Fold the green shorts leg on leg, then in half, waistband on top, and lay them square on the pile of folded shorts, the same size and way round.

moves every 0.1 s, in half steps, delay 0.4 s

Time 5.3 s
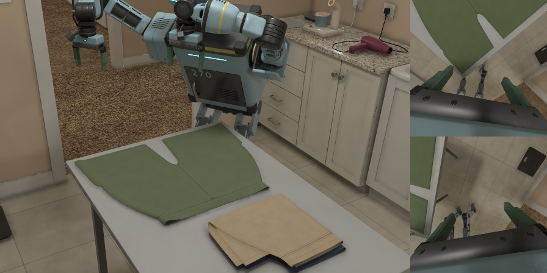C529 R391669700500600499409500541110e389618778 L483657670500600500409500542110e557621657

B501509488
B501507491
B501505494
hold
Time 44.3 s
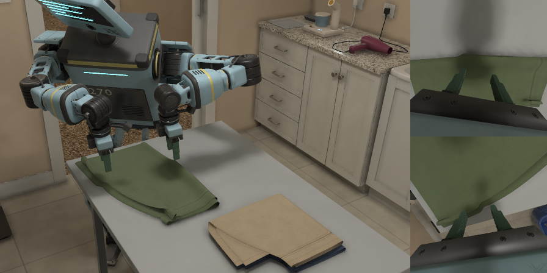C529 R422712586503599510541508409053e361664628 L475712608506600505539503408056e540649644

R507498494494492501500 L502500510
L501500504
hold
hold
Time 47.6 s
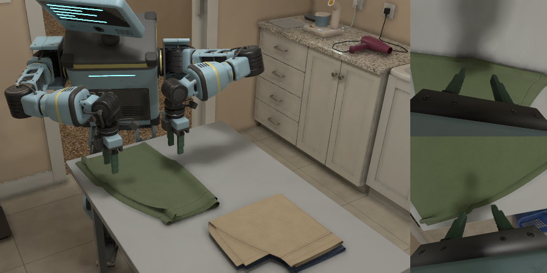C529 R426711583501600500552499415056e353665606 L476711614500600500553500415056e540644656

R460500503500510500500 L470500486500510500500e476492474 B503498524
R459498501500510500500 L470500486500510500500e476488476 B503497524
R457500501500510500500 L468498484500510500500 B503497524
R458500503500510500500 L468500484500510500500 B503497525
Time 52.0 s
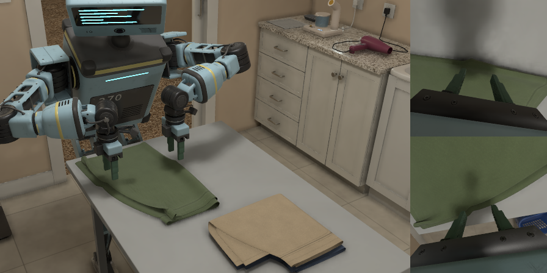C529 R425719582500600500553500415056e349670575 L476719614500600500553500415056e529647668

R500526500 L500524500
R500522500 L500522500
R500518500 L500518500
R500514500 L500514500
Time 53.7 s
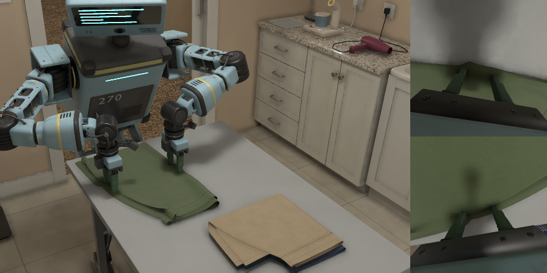C529 R425729582500600500553500415056e350675576 L476731613500600500553500415056e528654666

hold
R500508500500500500492 L502506500500500500493
hold
hold
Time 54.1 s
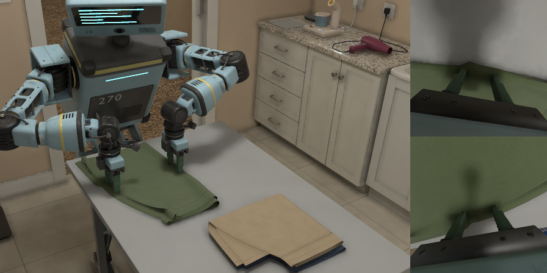C529 R426731583500600500553500415056e350675576 L476731614500600500553500415056e528654666

hold
R500508498500500500496 L502506500500500500495
hold
hold
hold
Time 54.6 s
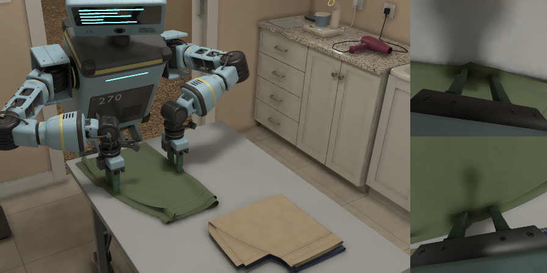C529 R426731583500600500553500415049e350675576 L476731614500600500553500415049e528654666

R500508498500500500493 L502506500500500500494
hold
hold
hold
R498508498500500502495 L502504500500500500495
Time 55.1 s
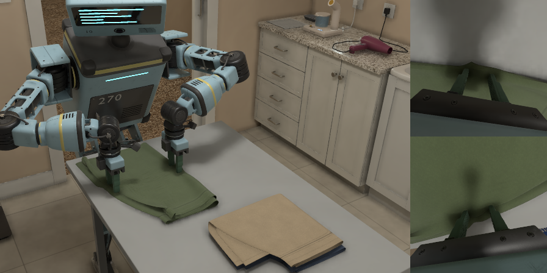C529 R426731583500600500553500415040e350675576 L476731614500600500553500415040e529654666

hold
hold
R500508500500500500500
R500508500500500500494 L502506500500500500494
hold
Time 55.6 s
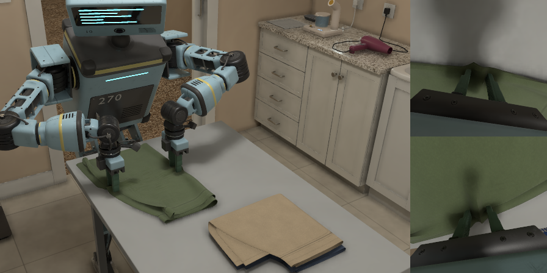C529 R426731583500600500553500415035e350675576 L476731614500600500553500415035e529654666

R498508498
hold
R498508498500500500494 L500506500500500500494
hold
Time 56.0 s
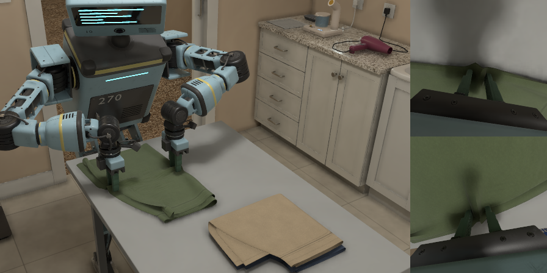C529 R426731583500600500553500415030e350675576 L476731614500600500553500415030e529654666

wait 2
R498508498500500502494 L502504500502500500494
hold
L502506500500500500500
R498508500
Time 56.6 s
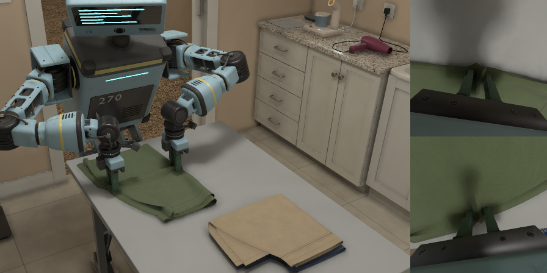C529 R426731583501600500553500415025e350675576 L476731614500600500553500415024e529654666

R498508500500500502493 L502506500500500500493
hold
L502506500500500500492
L502506500500500500492
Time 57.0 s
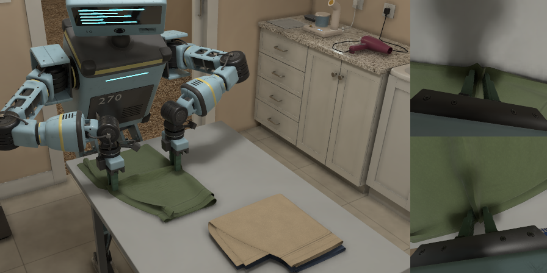C529 R426731583500600500553500415020e350675576 L476731614500600500553500415020e529654666

R498508500500500500495
hold
hold
L502506500500500500509
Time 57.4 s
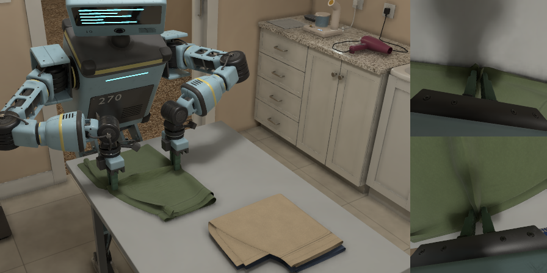C529 R426731583500600500553500415014e350675576 L476731614500600500553500415011e529654666

R500508498500500502496 L502506500500500500490
L502506500500500500494
hold
hold
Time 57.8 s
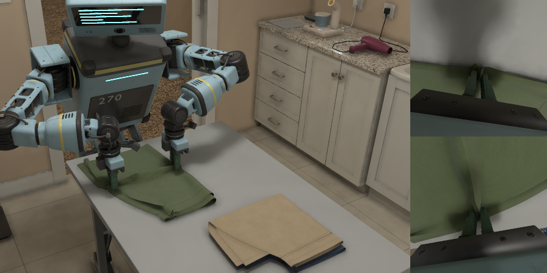C529 R426731583501600500553499415011e350675576 L476731614500600500553500415011e529654666

L500506502502500500495
hold
hold
hold
hold
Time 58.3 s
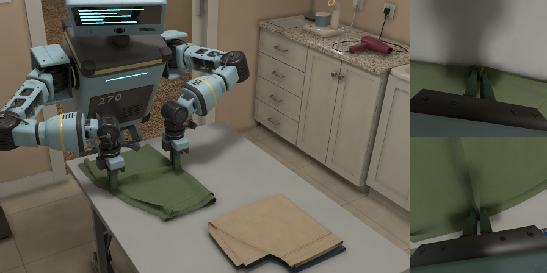C529 R426731583500600500553500415008e350675576 L476731613500600500553500415009e529654666

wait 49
R500504498 L502502502
R500492498e499512506 L502490500500500498500e503502503
R500474498e498508511 L502472500e504500507
R500458498498500498500e499492513 L502456500e504490509
R502446500e500482510 L502446500e502482510
R502446500e504478509 L502448500e500478510
R500454500e502476510 L502456500e498476509
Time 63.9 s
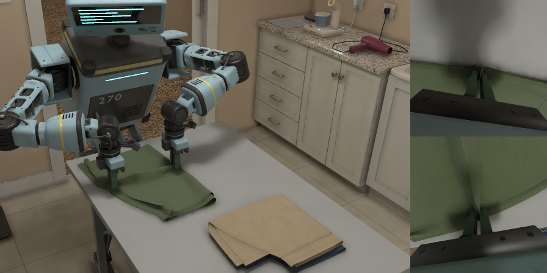C529 R426729583500600500553500415008e350676577 L476729613500600500553500415008e529654666

R500458500e500472510 L500458500e496472509
R500456500e501470512 L500456500498500498500e496470509
R500458500e501468512 L500458500e494470510
R500462500e501470514 L500460500e492472510
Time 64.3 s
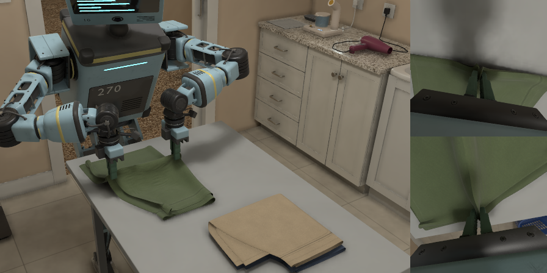C529 R427718582501600499553499415008e350672579 L476718613500600500553499415008e529650668

R498464502e501472516 L498464500502500502500e490474510
R498476502e500476520 L498476502e488480511
R498496502502500502500e502494518 L499496504e490498508
Re502508510 L498506502e495508503
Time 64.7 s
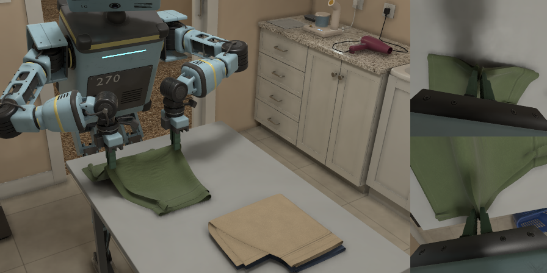C529 R427708582501600499553499415008e350665582 L476708613501600498553498415008e528643671

R498506500
L500496500500500500500
R500494500
L500496500
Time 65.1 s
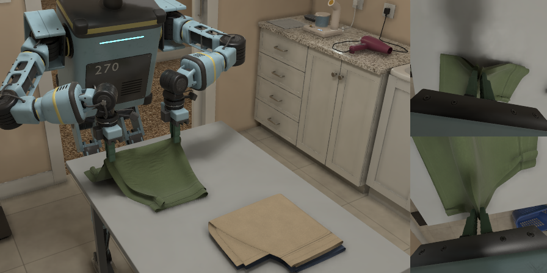C529 R426704583500600500553500415008e351663585 L476704614500600500553499415008e526642672

hold
hold
hold
hold
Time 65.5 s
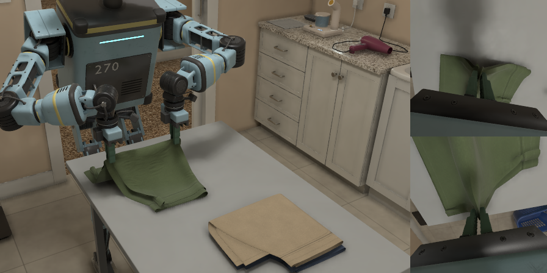C529 R426705583500600500553500415008e351663585 L476705614500600500552500415008e526642672

hold
R500490500 L500490500
R498480500498500498500 L500480500498500498500
R498474500495500497500 L500474500495498497500
R498472500495502497500 L500472502
R500470500495502497500e496476493 L500470502497500497500
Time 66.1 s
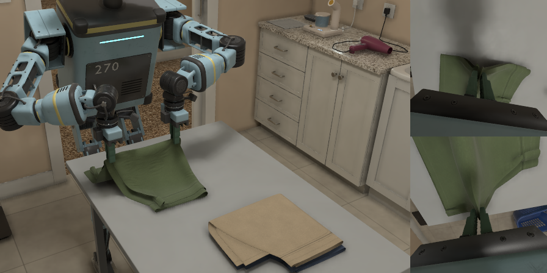C529 R426704583500600500553500415008e351663585 L476704614500600500553500415008e526641672

R500470500495500497500e496464489 L500470500495500497500
R500468500495500497500e496470493 L500468500495500497500
R500466502495500497500 L500466500495500497500
R500464500495500497500 L500462498493500497500
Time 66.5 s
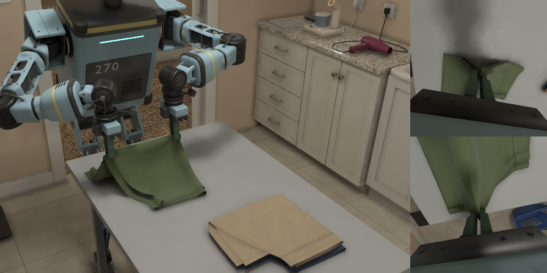C529 R426699583502600497552496415008e350660584 L476698614502600497553497415008e526638673

R500464500493500497500e496472493 L500464500495500497500
R502460500493500497500e496460491 L502460500495500495500
R500460498493500497500e497466495 L502458500493500495500
R502456498493500495500e497476497 L502454498490500494500
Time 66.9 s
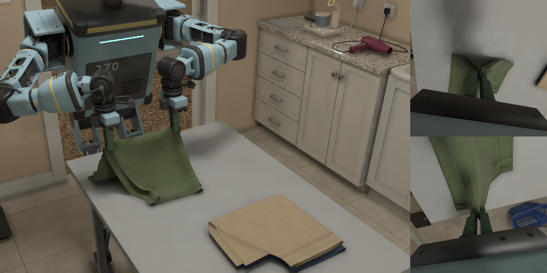C529 R426692583504600493552492415008e349655583 L476691614504600493553492415008e527634673

R502454498490500494500e497478497 L502454498490500494500
R501450496488500492500e495466495 L503450495490500492500
R505442495488500492500e493454495 L505442495488500492500
R505442495488500492500e495458497 L505440495486500491500
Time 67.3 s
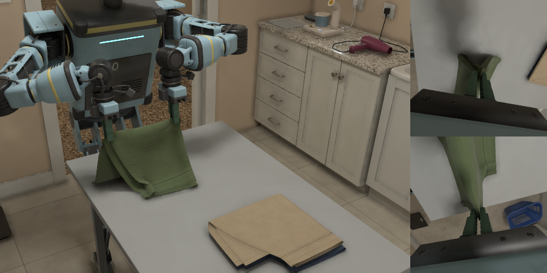C529 R426683583507599488552486416008e348647582 L476682613507599488552486416008e527628674

R505444495486500493500 L507442494486498491500
R507450494486500491500 L507452494488500492500
R509454494486500491500 L507458492486500491500
R509470492488500492500 L509472492486500491500
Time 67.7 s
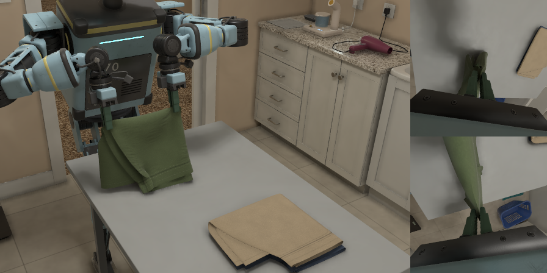C529 R427671582512597480551476417008e347639581 L477671612512597480551476417008e527621675

R512478491488500492500 L512480489488500492500
R517484486488500492500 L519486486488500492500
R525488482488502492500 L527488482488502492500
R532490479488502492500 L534490476488502492500
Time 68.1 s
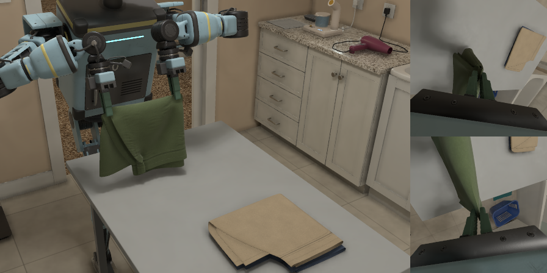C529 R428661581518594470549465420008e348635581 L478661611519593470550464421007e528616677

R538488475486500493500 L539490473488500492500
R543490470486500493500 L545490470489500494500
R548492467489502494500 L548490467489502494500
R554492464489502494500 L554492464488502492500
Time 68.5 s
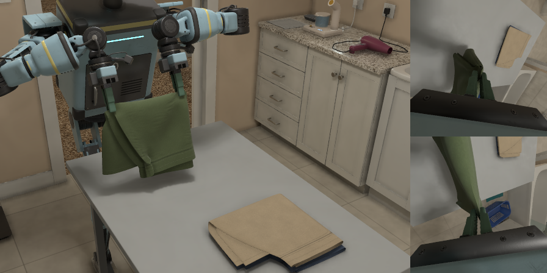C529 R433658577523589462546455423008e351635580 L483658608524589462547455424007e529616679

R556490463488500492500 L555492462488502492500
R555492462488500492500 L559492461488500492500
R557492461488502492500e537494502 L559492461488500492500
R557492463486502493500e537492502 L557494461488502492500
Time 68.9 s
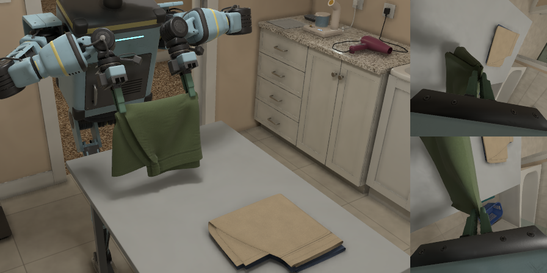C529 R443656571527584454543446428008e358634580 L493656600527585454544447428007e532617682

R556492463486500493500e538500504 L555494462488502492500
R552496464488500492500e538514504 L554498464488500492500
R548494465488502492500 L550494465488500492500
R544498468488502492500 L546498468488502492500
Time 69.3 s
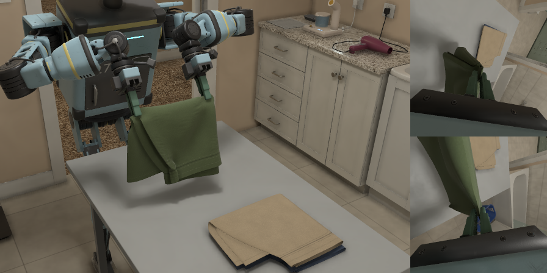C529 R455655562531578446540438432008e367633580 L506654591531579447540438432007e533618684

R541494471488500492500 L542494468488502492500
R536498470490500494500 L538498469489500494500e500502500
R536498468490500494500 L534498468489500494500
R534498468490500494500 L534496468490500494500
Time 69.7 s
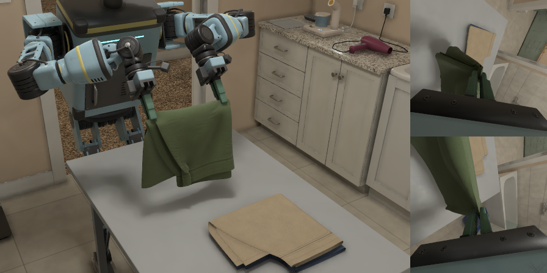C529 R467654554534572439536430438008e375635581 L517654583535573441536431437007e534621684

R530500469490500494500 L532500469490500494500
R530498467490500494500 L532496467490500494500
R528498467490498494500 L530498467491500496500
R526498468491500496500 L528498467491500496500
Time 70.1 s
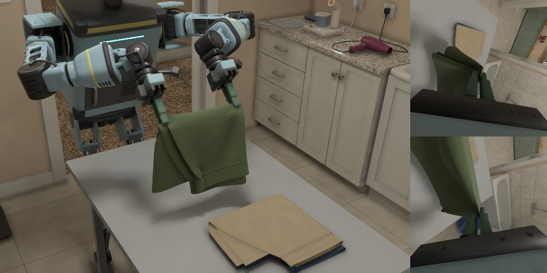C529 R475653547537566434532424443008e381636583 L526653576538566435533425443007e534622683

R526498468491500496500 L526500468490500494500
R524498470490500494500 L526498470490500494500
R522500471491500496500 L522500471491500496500
R520500469493500495500 L520498471493500495500
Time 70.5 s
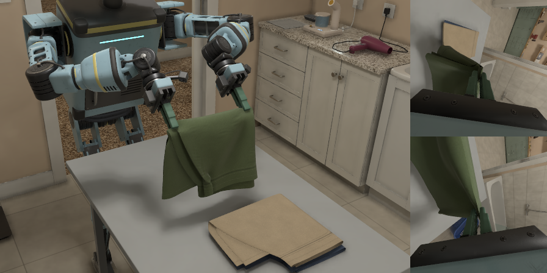C529 R482653540540559430530420448008e386637584 L533653569540560431530420448007e532624680

R520498471493500495500 L520500471493500495500
R519498473493500495500 L520500471493500495500
R517500476493500495500 L519500475493500495500
R515500476493500497500 L516498478493500495500
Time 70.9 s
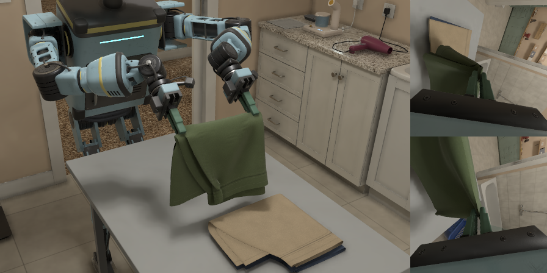C529 R487653533542554427527416453008e390638586 L538654562542555427528416453007e530626677

R513500477493500497500 L516500478493500495500
R514500479495500497500 L516500478
R510502481495500497500 L512500481495500497500
R506500490 L508498490
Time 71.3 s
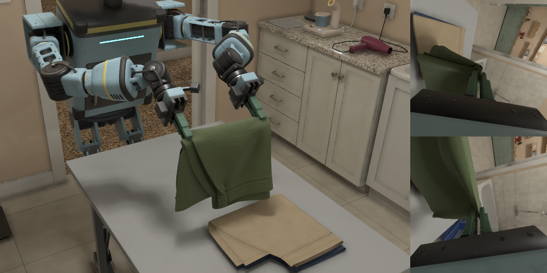C529 R491653527543549424524413457008e394638588 L542654556543550425525413457007e527628674

hold
hold
hold
L500500500
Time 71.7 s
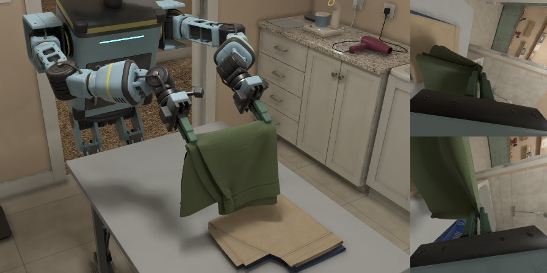C529 R494654522544545423523411461008e397639589 L545654551544546423523411460007e525630671

hold
hold
R500498500
hold
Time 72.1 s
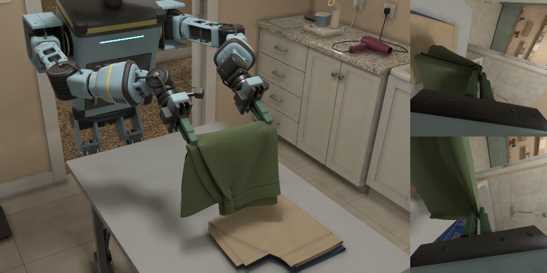C529 R494654522544545423523411461008e397639589 L545654551544546423523411460007e525630671

hold
hold
hold
hold
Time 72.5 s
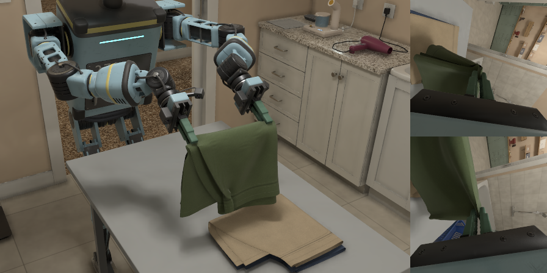C529 R494654522544545423523411461008e398639589 L545654551544546423523411460007e525630671

hold
hold
hold
hold
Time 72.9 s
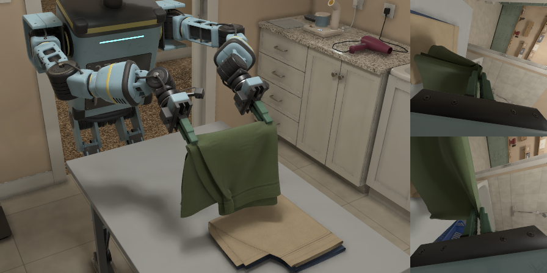C529 R494654522544545423523411461008e398639589 L545654551544546423523411460007e525630671

hold
hold
hold
hold
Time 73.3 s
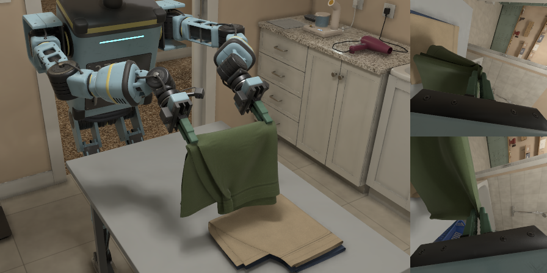C529 R494654522544545423523411461008e398639589 L545654551544546423523411460007e525630671

hold
hold
hold
hold
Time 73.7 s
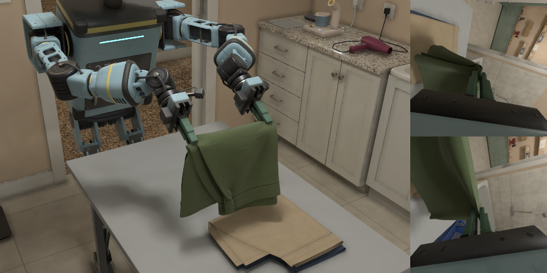C529 R494654522544545423523411461008e398639589 L545654551544546423523411460007e525630671

hold
hold
hold
hold
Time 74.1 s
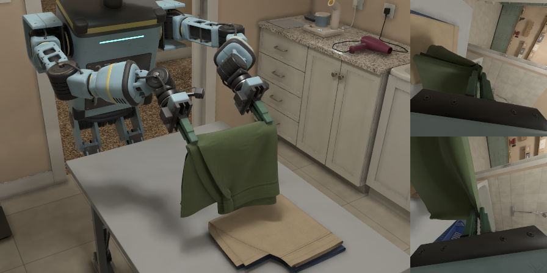C529 R494654522544545423523411461008e398639589 L545654551544546423523411460007e525630671

hold
hold
hold
hold
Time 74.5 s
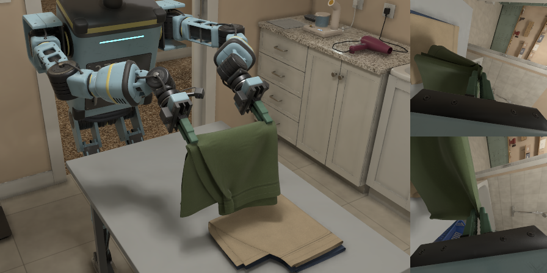C529 R494654522544545423523411461008e398639589 L545654551544546423523411460007e525630671

hold
hold
hold
hold
